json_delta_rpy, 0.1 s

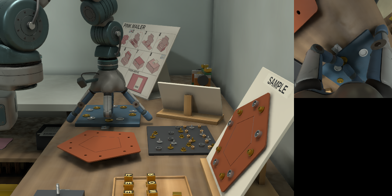R 435 10 12, 0 0 -100, 40 92 0, 6, tips 0 -12 128, 116 0 145, 0 13 127, -119 0 143. Base. Camera 81 -976 358, 42 87 -26, 90 -44 0

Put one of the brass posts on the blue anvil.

{"arm": {"position": {"x": 0.1, "y": 0.0, "z": -2.8}, "grip": 0.02}}
